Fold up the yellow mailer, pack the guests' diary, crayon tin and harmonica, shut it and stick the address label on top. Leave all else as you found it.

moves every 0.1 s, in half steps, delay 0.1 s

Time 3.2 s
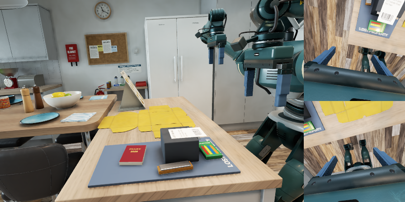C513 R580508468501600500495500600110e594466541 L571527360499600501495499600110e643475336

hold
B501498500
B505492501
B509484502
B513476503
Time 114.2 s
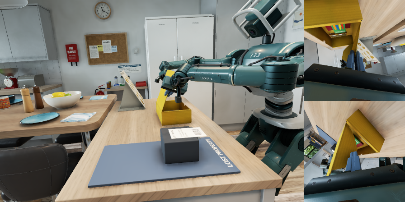C513 R526548515505567426551562559000e588508594 L517541465469552580410457493005e588514370

R524530502 L531528503497502548500
R520530503 L527528503498502542500
R517528502 L523526503498502538500
R512520500 L516520505498502524500
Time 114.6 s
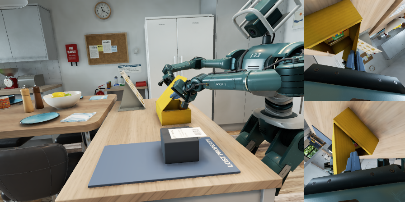C513 R531554516505567426551562559000e592510598 L524546465452538579433426495005e595516363

L509510504499502510500
L504506503
L504504503500500500500
hold
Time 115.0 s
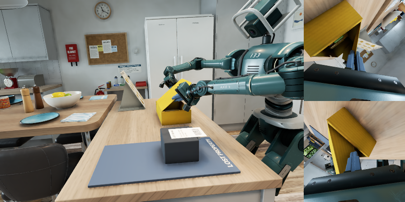C513 R533556516505567426551562559000e592511598 L525548466449535579439421496005e596517362

hold
R497458527 L501504502
R496416550501500502500
R500406546509492511500
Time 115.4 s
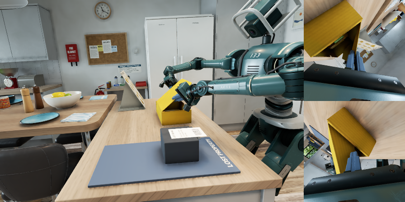C513 R532554517505567426551562560000e593510599 L525548466449535578439421496005e596518362

R507424521518484524500e512460505
R512438500527476535500
R516446491531472540500
R517452486534470540500
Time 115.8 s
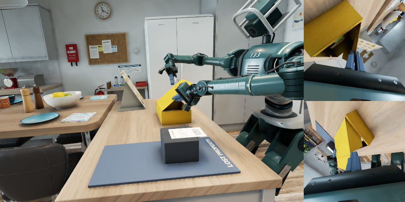C513 R533536524500575434535562571000e596502600 L525548466449536578439421496005e596517362

R516456480533470543500
R519460457531474542500
R522466433529476539500
R523476407526478534500e463452454
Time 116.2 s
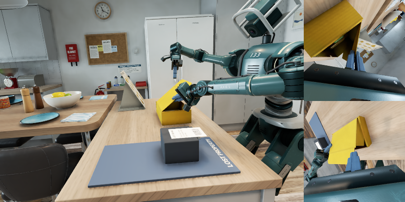C513 R538526517485588454498546589000e593493596 L525548466449536578439421496005e596517363

R523488391524482530500e453446437
R519500379517488522500e444450421
R510508380508492514500e443460411
R506520384e447474413
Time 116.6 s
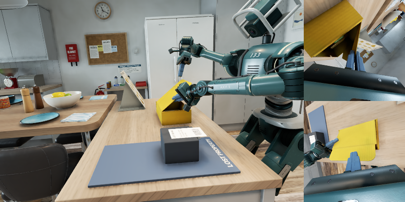C513 R542525494472590465480530593000e583483581 L525548466449535579439421496005e596518362

R510532396e454484418
R522548437
R531562478
R526572501
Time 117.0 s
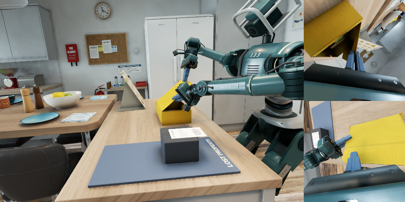C513 R545532477471589466478529593000e576482570 L525548466449535579439421496005e596517362

R514578504
R506580503
R500574504
R478562501503500496500e487524489
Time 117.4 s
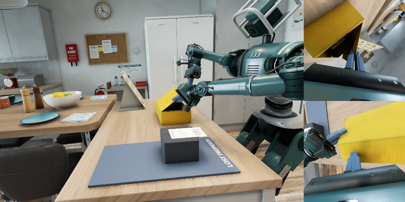C513 R548544477470589464478530593000e574487571 L526549466449537578439420498005e596518362

R456556499 L498490501506498499500
R461544499 L505498504506500510500
R485536502 L515510506502502524500
R504528503 L519518505500502532500
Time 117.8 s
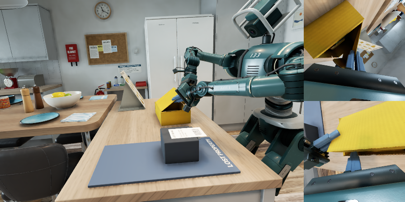C513 R542555477472589465478529593000e571492568 L525549466447533578444417497005e598524362

R509522504 L519524505498502533500
R514520504 L516526505498502533500
R514516504 L516524505499502531500
R509510504 L512516505500502521500
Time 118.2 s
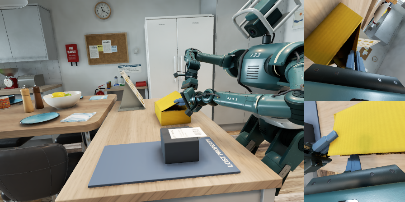C513 R545559477472589465478529593000e571494569 L528554466440522577465406499005e605540363

R502504503 L508508502
hold
hold
R508464518
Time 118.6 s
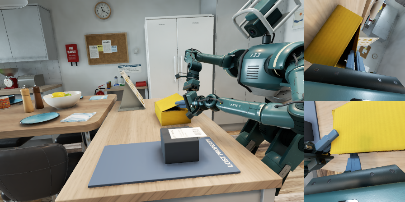C513 R546560477472589465478529593000e571494569 L528556466439519577470405500005e606543363

R517432534e530464538
R504434536
R482460529
R459484521 L500502500
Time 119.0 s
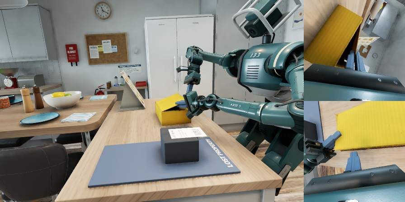C513 R548550483471589465478529593000e576489576 L529555466439519577470405500005e606542363

R453496515
R451504511
R453508510
R470522508
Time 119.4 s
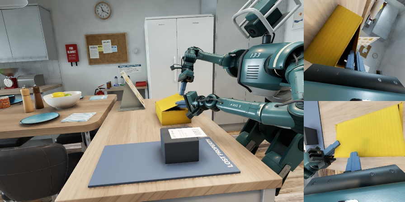C513 R538549486472589465478529593000e576492576 L529556466439519577470405500005e606542363

R488532507 L500500500501500502517
R499526503e498506501
R499514503e500498500
hold
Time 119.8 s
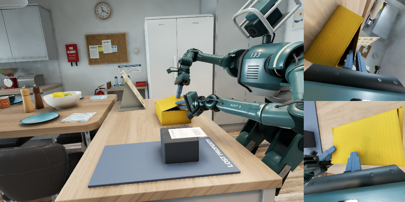C513 R536553486472589465478530593000e575493576 L529556466439519577470404500020e606543363

L501498497
L516490480
L532480459
L543476446
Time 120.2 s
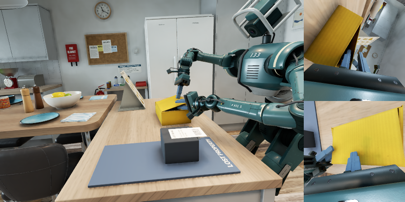C513 R535553487472589465478530593000e575493576 L530555465439519577471404500022e607542362

R500506500 L543478446
R503522501 L528486464
R504534500
R503540501
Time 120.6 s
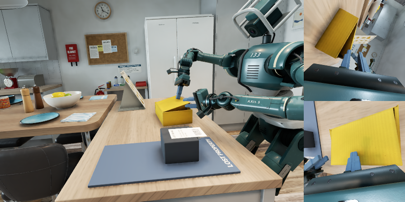C513 R536556487472589465478529593000e575494576 L538551454439518577471404500022e618534353

R503540501 L498502501
R501534502
R501524502
R500512500
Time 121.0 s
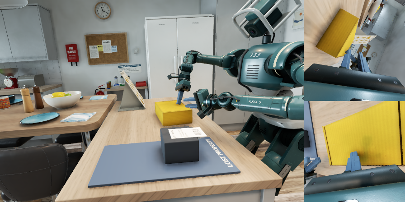C513 R536562487471589465478530593000e574498576 L538551455439518577471404500022e617534353

hold
R501510502502500499500
hold
hold
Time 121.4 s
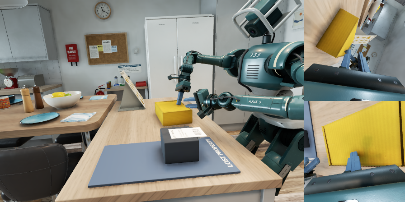C513 R536563487471589465478530593000e574498576 L538551455439518577471404500022e617534353

hold
L500500500
L502500499
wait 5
Le504510503
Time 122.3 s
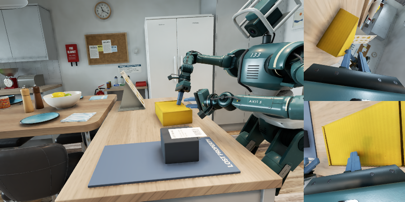C513 R536563487471589465478530593000e574498576 L539551454439518577471404500022e618534353

Le506518503
Le507522505
Le508526507
Le511530508
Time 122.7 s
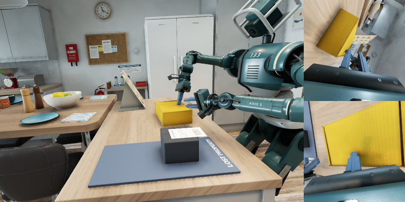C513 R536563487471589465478530593000e574498576 L539551454439518577471404500022e619538354

L497500499e513536511
R501510502502500499540 L497500499500500500518e514538513
R502480495 L508494477487504498500e518496492
R501434486501500497500e503464489 L525482442468512495500e530432463
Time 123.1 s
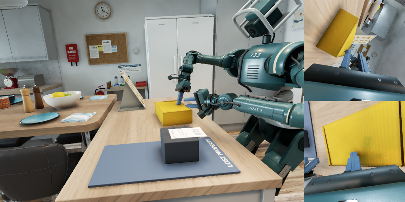C513 R536563487471589465478530593000e574498576 L539551455439518577471404500022e621544356

R500416452493500495500e492462470 L540478411453518494500
R505442410486500487500e475482443 L550486396446524494500
R505476382481498483500e463504422 L550496389442524491500
R505488371479498482500e462514411 L551496387440526490500
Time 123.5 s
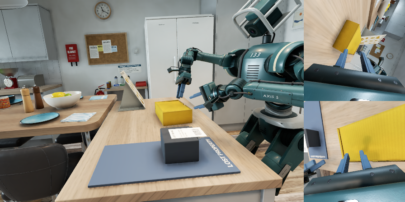C513 R537550474477589460480536591040e570493566 L547548436451547574469412535040e633523347

R507490370479498482500e465520409 L553496386441524492500
R505492371480500484500e470524407 L553496386441524492500
R504494369480500484500e477530405 L552498384440524490500
R504494372480498484500e484534406 L548496386440524490500
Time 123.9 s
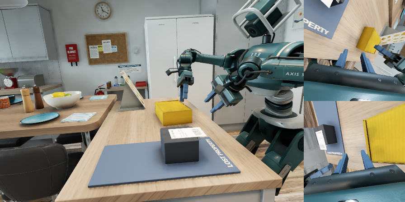C513 R538548450487585449484549586040e565496551 L557546416464573558473433569040e640514345

R505494374480498484500e491534402 L548496386440522490500
R505494374480500484500e498538398 L550496385440522490500
R506494373480500484500e507542398 L550496385441522492500
R505494374480498484500e517540392 L550496385439522493500
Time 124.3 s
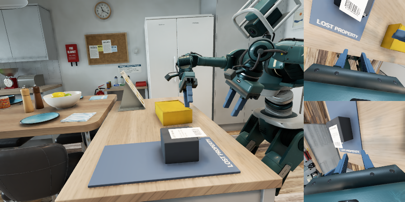C513 R539547420499577436492564577040e563505524 L569545390478595523486474595040e648507345

R504508406484500488500 L539496414453516494500
R501528456 L518498458477508497500
R498530492
R497518502
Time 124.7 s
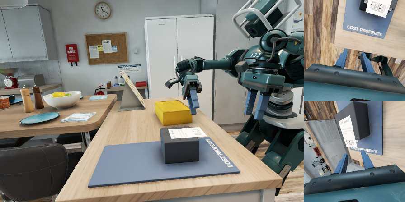C513 R540548405505571430497570571040e566510513 L576545376482598500495499600040e652504345

hold
hold
hold
R501504497496500500500 L500500500
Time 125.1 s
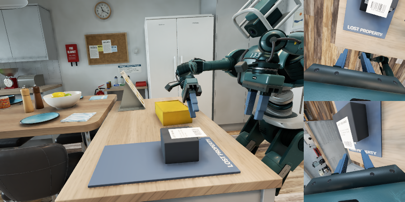C513 R540551405504571430496571571040e565512513 L576545376482598500495500600040e652504345

R501522481472500500500
R502540467451498498500
R500544459451500498500
R502534455464500497500
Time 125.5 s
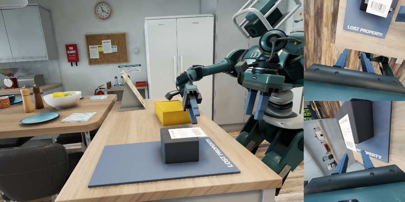C513 R540557399505550413497587550040e566528516 L575545376482598500495500600040e652504345

R506522453481500499500
R503514457493502499460
R500504472498502501500
hold
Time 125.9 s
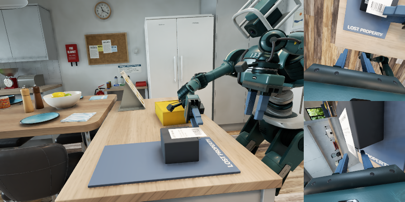C513 R541560391505542409498591542033e570534509 L576545376482598500495500600040e652504345

hold
hold
hold
hold
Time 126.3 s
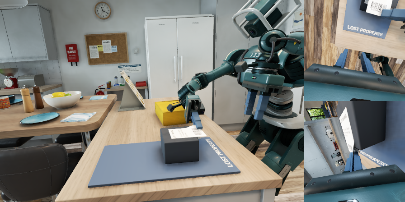C513 R541559391505542409498591542000e571534508 L576545376482598500495500600040e652504345

hold
R500500500
R500486500
R500468500
R500454500
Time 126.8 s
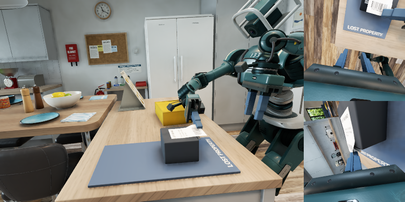C513 R541558390504542409498591542000e571533508 L575545376482598500495500600040e652504345

R500450500e489464504
R500442500
R500438500
R502458499
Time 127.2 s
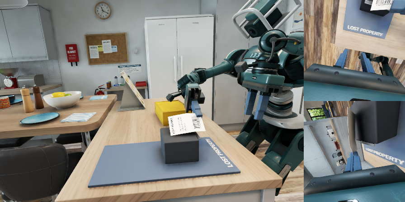C513 R541547391505542409498591542000e568526509 L576545376482598500495500600040e652504345

hold
hold
hold
R498500549502498499500
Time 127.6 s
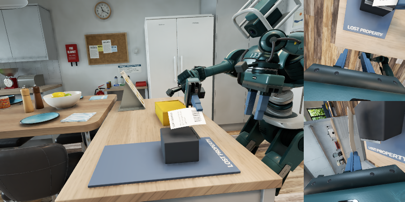C513 R541543391505542410498591542000e568523509 L576545376482598500495500600040e652504345

R496500599504496500500
R492502628505498502500e471494629
R495502626505496502500e484490626
R495504626507496501500
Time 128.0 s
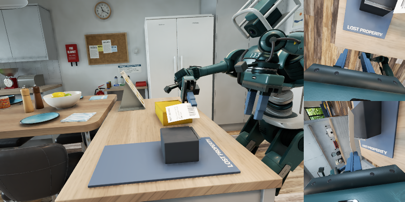C513 R540543413506545411496589545000e563522532 L575545376482598500495499600040e652504345

R495504626506496499500
R496504628506496499500
R497502626506496499500
R497502626509496500500e525498598
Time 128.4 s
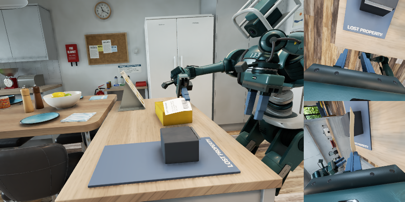C513 R539544439508549413495587549000e565524555 L576545376482598500495499600040e652504345

R496502628509496500500e532496597
R497504626507494501500e538498591
R498504627506494499500e542500587
R497502626506496499500
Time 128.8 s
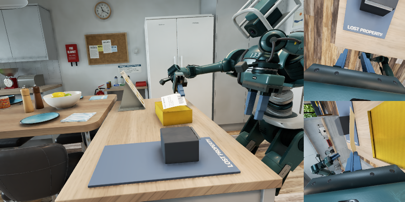C513 R538544465510553416493585553000e572523574 L576545376482598500495499600040e652504345

R495502626507496501500
R495502626507496501500
R497508621507496501500
R499536597512496500500e537496541
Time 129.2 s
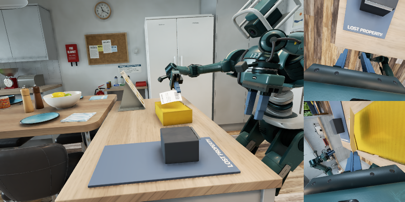C513 R537545490511557419492582557000e583523588 L576545376482598500495499600040e652504345

R499560567517498502500
R500562532514498501500
R500548509507498501528
R500528500
